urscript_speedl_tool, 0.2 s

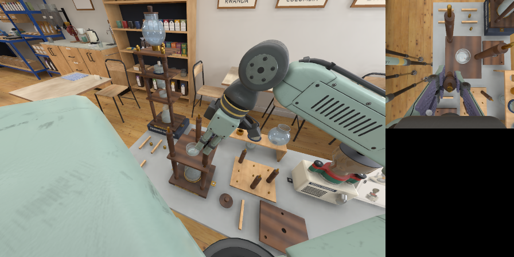R 39 294 259, -32 94 13, 39 1 92, 20. Base. Head 48 42. Camera 615, 0 67 75, 100 0 0

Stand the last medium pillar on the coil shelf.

speedl(in_tool([-0.017, -0.001, 0.051, 0.00, 0.00, 0.00]), a=5)
rq_move(224)
set_base([0.000, 0.000, 0.00])
set_head([0.00, 0.00])
